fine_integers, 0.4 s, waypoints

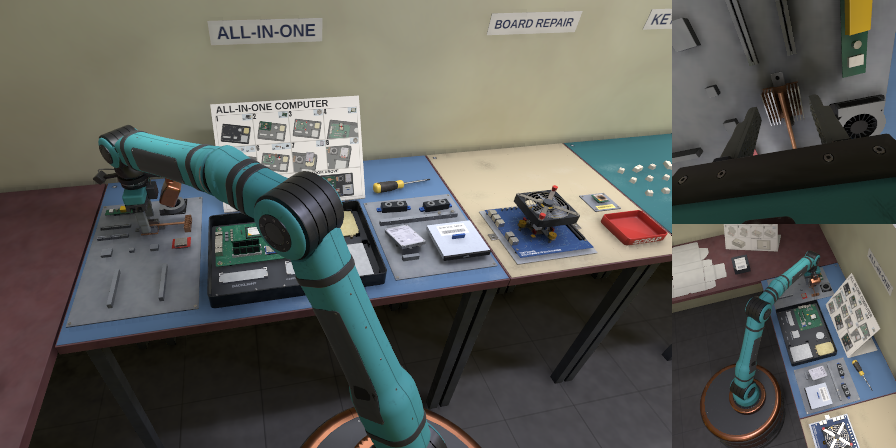R 613 628 33, 0 0 -100, 99 12 0, 58. Camera -293 213 786, 75 -8 -65, -7 -100 3
61269,62807,3315,-20843,-23449,-8,5808

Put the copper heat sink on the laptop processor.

61229,62757,1963,-20844,-23450,-2,5808
